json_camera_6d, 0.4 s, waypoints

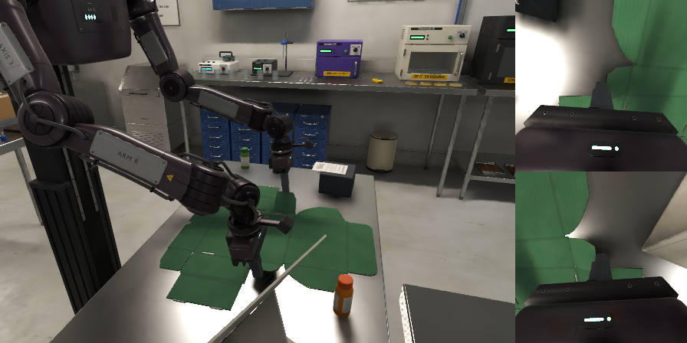R 0 221 716, 18 85 50, -24 53 -81, 0. L 93 60 1056, 12 96 26, -24 29 -93, 0. Base. Camera 544, -1 -91 -42
{"right": {"position": [0.000, 0.221, 0.716], "rotation": [0.953, -0.024, -0.301, -0.244, 0.526, -0.815], "gripper": 0.000}, "left": {"position": [0.093, 0.060, 1.056], "rotation": [0.965, -0.047, -0.260, -0.236, 0.286, -0.929], "gripper": 0.000}, "base": [0.000, 0.000, 0.000]}

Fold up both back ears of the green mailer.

{"right": {"position": [0.014, 0.180, 0.760], "rotation": [0.951, -0.014, -0.308, -0.233, 0.623, -0.747], "gripper": 0.000}, "left": {"position": [0.079, 0.069, 0.997], "rotation": [0.968, -0.050, -0.244, -0.232, 0.173, -0.957], "gripper": 0.000}, "base": [0.000, 0.000, 0.000]}
